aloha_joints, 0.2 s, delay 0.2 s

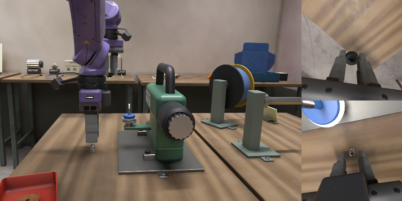R joints 109 12 45 98 -56 -57 108, 459 -52 45, 0 0 -100, -38 -93 0, 28. L joints 122 17 23 67 -12 -74 138, 623 258 176, 0 0 -100, -98 -21 0, 25. Torso joints 775. Base. Camera 273 -668 262, 49 85 -19, 87 -49 3
[2.135, 0.303, 0.403, 1.173, -0.211, -1.290, 2.403, 0.27, 1.909, 0.211, 0.785, 1.705, -0.981, -1.001, 1.891, 0.30, 0.775, 0.000, 0.000, 0.000]

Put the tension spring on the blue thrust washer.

[2.136, 0.303, 0.403, 1.174, -0.211, -1.289, 2.403, 0.00, 1.856, 0.181, 0.757, 1.663, -1.018, -0.953, 1.882, 0.30, 0.775, 0.000, 0.000, 0.000]
